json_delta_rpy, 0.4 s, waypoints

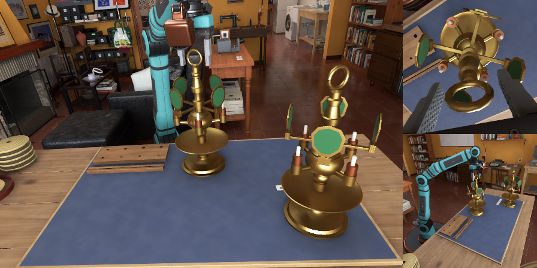R 551 387 1227, 0 0 -100, 3 100 0, 68. Base. Camera 1294 641 1405, -83 -29 -47, -28 96 -8

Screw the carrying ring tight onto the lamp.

{"arm": {"position": {"x": 0.0, "y": -0.3, "z": 0.1}, "rotation": {"roll": -0.1, "pitch": 0.2, "yaw": 60.4}, "grip": 0.14}, "base": {"forward": 0.0, "left": -0.1, "turn_left": 0.0}}
